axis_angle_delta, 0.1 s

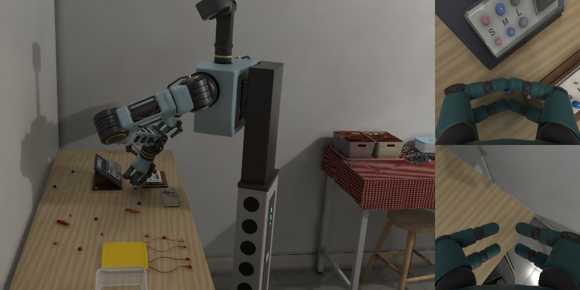R 412 -392 83, 39 -17 -91, -42 -91 0, 21, tips 19 -19 109, 19 18 109, -19 18 109, -19 -18 109. L 357 58 23, 41 -9 -91, -20 -98 0, 0, tips 19 6 109, 19 -7 108, -19 -7 108, -19 7 108. Base. Camera -456 1812 765, 26 -92 -29, -96 -29 6

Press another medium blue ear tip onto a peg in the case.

right position: 0.0 0.0 0.0; thumb: 0.0 0.0 0.0; index: 0.0 0.0 0.0; middle: 0.0 0.0 0.0; ring: 0.0 -0.1 0.0
left position: 0.0 0.0 0.0; rotation: 0.96 0.01 0.28 0.2; thumb: 0.0 0.0 -0.1; index: 0.0 0.1 -0.1; middle: 0.0 0.1 -0.1; ring: 0.0 -0.1 -0.1
base: 0.0 0.0 0.0
